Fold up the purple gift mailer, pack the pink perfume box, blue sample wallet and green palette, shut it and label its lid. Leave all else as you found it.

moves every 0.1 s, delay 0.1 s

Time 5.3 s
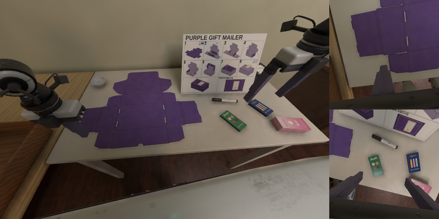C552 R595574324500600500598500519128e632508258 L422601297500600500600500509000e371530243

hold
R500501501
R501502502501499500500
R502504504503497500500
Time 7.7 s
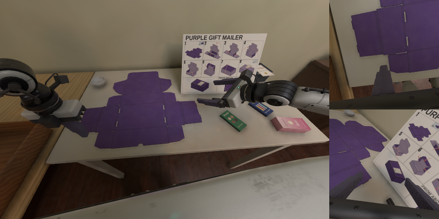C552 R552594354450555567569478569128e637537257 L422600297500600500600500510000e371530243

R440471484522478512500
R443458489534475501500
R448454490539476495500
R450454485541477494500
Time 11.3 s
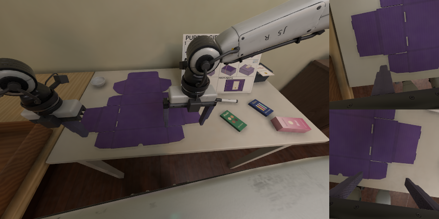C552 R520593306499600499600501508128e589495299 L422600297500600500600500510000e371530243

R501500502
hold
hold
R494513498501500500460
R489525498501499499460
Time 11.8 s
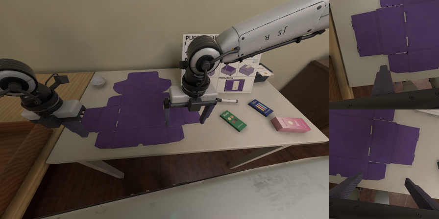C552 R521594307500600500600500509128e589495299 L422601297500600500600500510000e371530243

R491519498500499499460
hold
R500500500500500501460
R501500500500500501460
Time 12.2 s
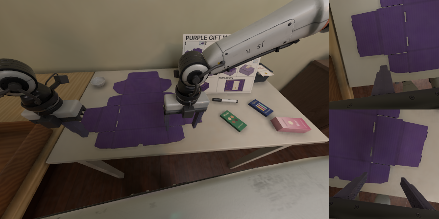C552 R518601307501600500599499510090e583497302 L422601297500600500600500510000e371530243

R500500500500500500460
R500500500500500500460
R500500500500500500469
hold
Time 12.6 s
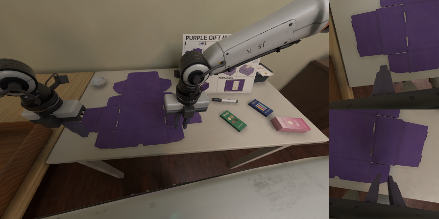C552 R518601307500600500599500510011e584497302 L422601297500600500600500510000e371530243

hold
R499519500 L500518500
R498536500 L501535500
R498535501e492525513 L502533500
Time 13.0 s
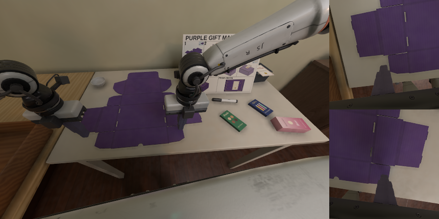C552 R518604307500600500599500510000e583499304 L422603298499600500600501510000e371531243

R499524501e497521509 L503521500
R500512500 L506510500e502500505
L508503502
L509497502
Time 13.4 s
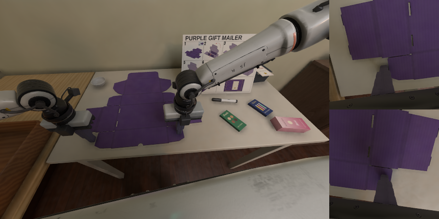C552 R517612308500600501599500510000e581506308 L423613298499600500600501510000e372534245

L508489501
L510481502
L515478502
L523479503
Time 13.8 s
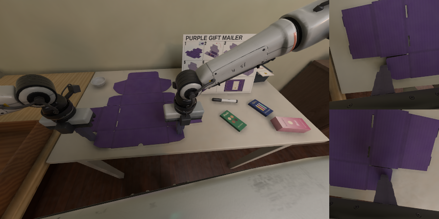C552 R517612307501600501599499510000e581506308 L425609298498600500599502510000e373533247

L530482504
L537487504501500495500
L540493504500500494500
L535495505501500494500
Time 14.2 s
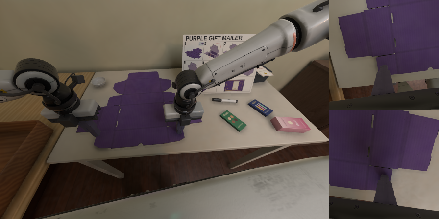C552 R517612307500600501599500510000e581505308 L435601299500600500599500510000e376530253

L535501505501500492500
L533510504500500491500e508505511
L529517504501500492500
L522521503501500493500
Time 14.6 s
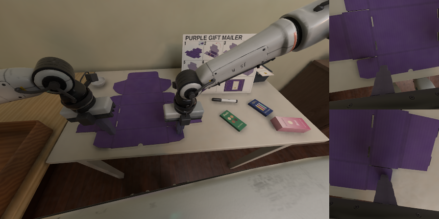C552 R517612307500600501599500510000e581505307 L451601300510599501599490510000e380531260

L515522502501500493500
L509518502501500495500
L504513501500500497500
L502508501500500498500
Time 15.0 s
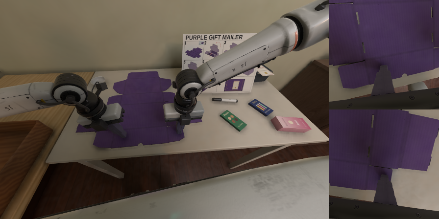C552 R517612307500600501599499510000e581505307 L458610301519598502598481510000e381536261

hold
L500501501
hold
R500508500 L500498501
R500492500 L500482501
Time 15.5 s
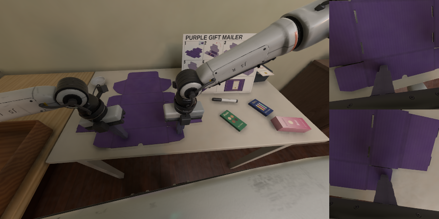C552 R517612307500600501599500510000e581505307 L458611301521598502597479510000e381537261

R500472500 L500463501
R500454500 L500452500
R500453499e511477486 L500454499
R500471499 L500472500
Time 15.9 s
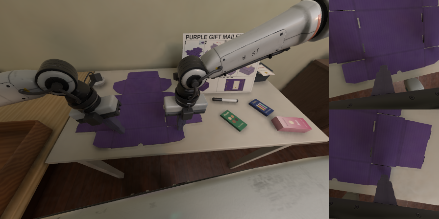C552 R517600307500600501599500510000e585500304 L459597301521598503597479510000e381531260

L500491500
hold
hold
R500500500
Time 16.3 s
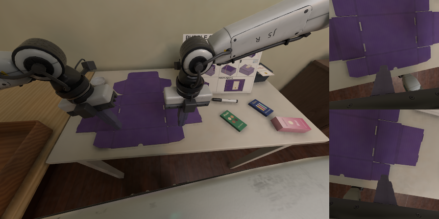C552 R517594307500600500599500510000e586497301 L458590301521598502597479510000e381528260

hold
hold
L500502500
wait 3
L479504498500500504500
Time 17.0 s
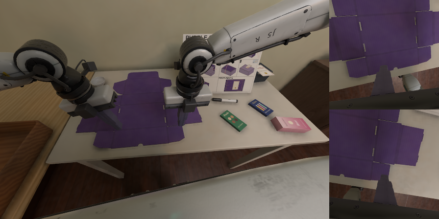C552 R517594307500600500599500510000e586497301 L458591301521598502597479510000e381529260

R500503500 L457509496499500507500
R500516500 L449510495499500508500e485500476
R500530500 L450510495499500509500e487498477
R500537500 L451512495499500509500e488500477
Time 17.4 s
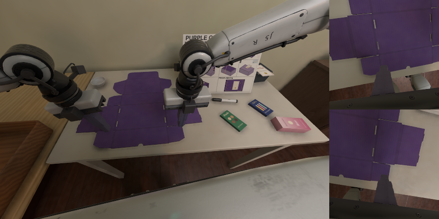C552 R517597307500600500599500510000e586498302 L444594300513599501599487510000e376529253

R500536500 L454514496499500509500
R500529500 L465524497499500506500
R500522500 L478535498500500503500
R500511500 L492535499
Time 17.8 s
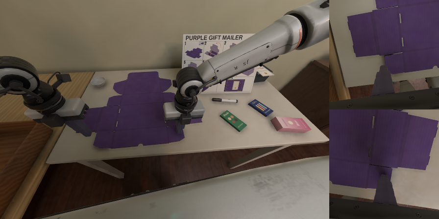C552 R517612307500600500599500510000e581505307 L425601298501600500599499510000e372531244

R500509500 L502529500
L508517502
L509505502
L510495502
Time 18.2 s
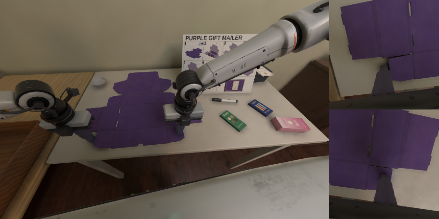C552 R517612307500600501599500510000e581506308 L423613297500600500599500510000e372535244

L509488502
L511481502
L515479503
Re498504502 L521480503e507489514
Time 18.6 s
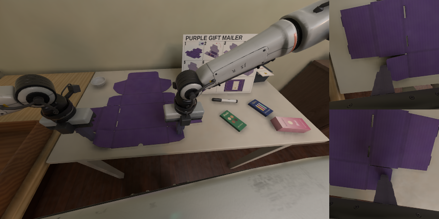C552 R517612307501600501599499510000e581506308 L426609298499600500599501510000e373534247

L525483503
L519491503500500499500
hold
hold
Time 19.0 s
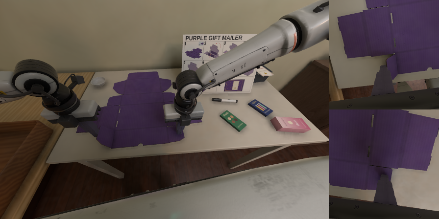C552 R517612307500600501599500510000e581506307 L434601299499600500600501510000e375530252

hold
hold
hold
L500499501
hold
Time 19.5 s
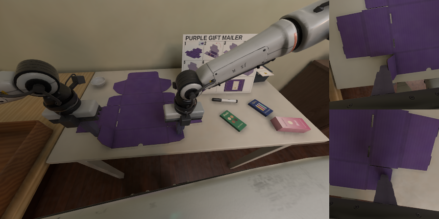C552 R517612307500600501599499510000e581506307 L434601299500600500599500510000e376530252

L500499502
hold
hold
hold
L514497502500500499500
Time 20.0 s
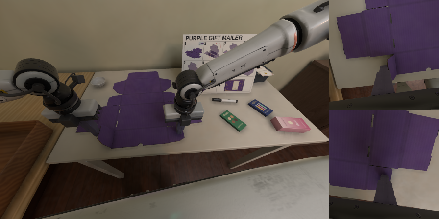C552 R517612307500600501599499510000e581506307 L434601299500600500599500510000e376530252

L527494503500500497500
L532498504500500494500
L532504504500500493500
L530510504501500492500
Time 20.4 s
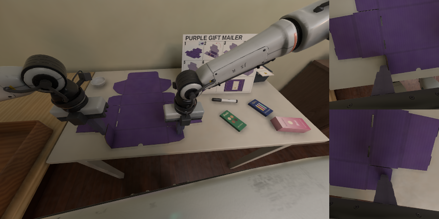C552 R517612307500600501599500510000e581506307 L444600300505600501599495510000e378530257

L529516504501500492500
L523520502501500493500
L516521502500500494500
L509519501500500495500
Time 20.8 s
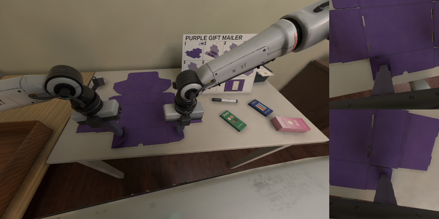C552 R517612307500600501599500510000e581506307 L456606301515599502598485510000e381535261

L504515501500500496500
L501508501
L501506501
L501506501500500500500
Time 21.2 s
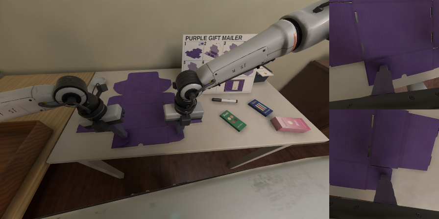C552 R517612307500600501599499510000e581506308 L458611301521598502597479510000e381538261

hold
hold
R502502500
R506495501
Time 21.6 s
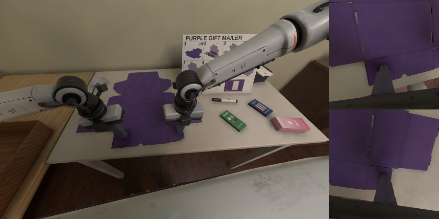C552 R517612307500600501599499510000e581506308 L458611301520598502597480510000e381538261

R518494502
R525498503e531508492
R519505502e523513496
R506509501
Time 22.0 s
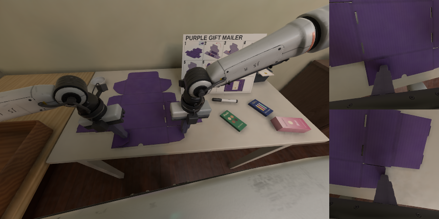C552 R524611307500600501599500510000e590507305 L458610301520598502597480510000e381538261

R496507500 L500506500
R492502500
R492496500
R491490500
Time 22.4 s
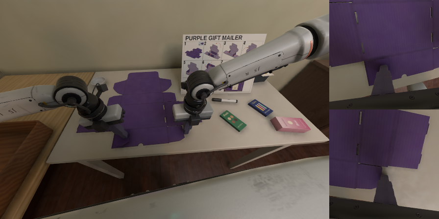C552 R525613308501600501599499510000e590509306 L458611301520598502597480510000e381538260

R488483500
R483479499
R476479499
R468481498
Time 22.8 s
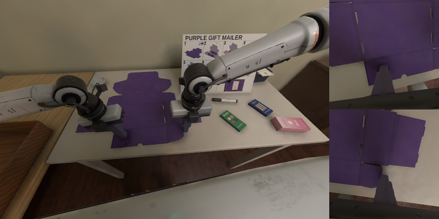C552 R524608307503600500599497510000e588506305 L458610301520598502598480510000e381538260

R462485497500500505500
R458493497499500507500e477496505
R463502497499500507500
R465502497499500509500
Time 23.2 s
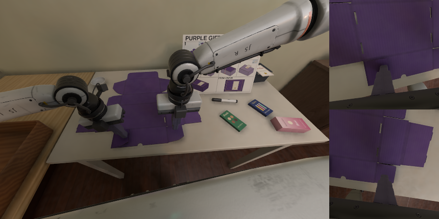C552 R510600306500600500600500510000e579503306 L458610301520598503597480510000e381538261

R468509497499500509500
R471516498499500508500
R477520498500500508500
R484522499500500507500 L500503499
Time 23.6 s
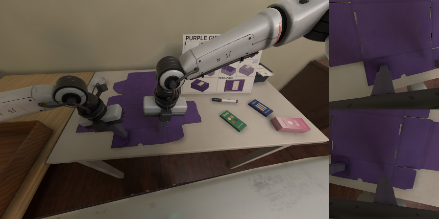C552 R496604304488599499599512510000e573507310 L458610301520598503597480510000e381538260

R491519499499500505500 L494489499499500504500
R497511500 L486473498499500507500e501479503
R505490501501500498500 L477463498499500509500
R513470501501500494500e503477492 L470465498499500508500
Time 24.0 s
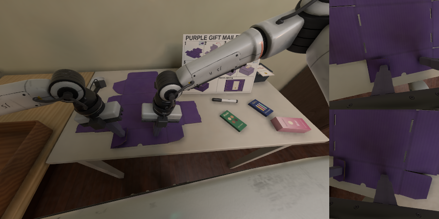C552 R491611304481598498598519510000e571512311 L456605301515599502598485510000e381534261

R522463502501500491500 L468470506499500505500
R529465504501500491500 L469477516500500503500
R529470512 L473491530500500502500
R525478521500500497500 L476504540499500502500
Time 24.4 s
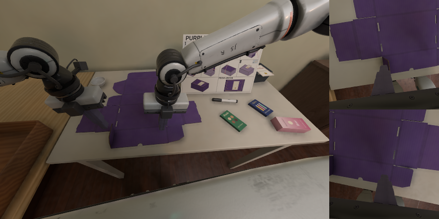C552 R500597305492600500599508510000e576503307 L442591304507600501599493510000e379527257

R516492534 L478510544499500502500
R508503543500500498500e500508503 L478511545500500502500
R505509547500500498500e493510506 L477511546501500502500
R504510547500500498500e490512508 L478510545501500503500
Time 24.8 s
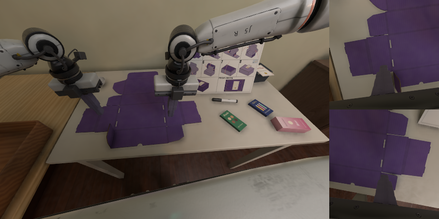C552 R508592319494600500599506510000e582503306 L432594322505600499599495510000e383529263

R505510548501500498500e488512508 L478510545
R505510548501500498500 L478511546501500502500
R504510547501500498500 L478511545501500502500
R503510546 L480510542501500503500
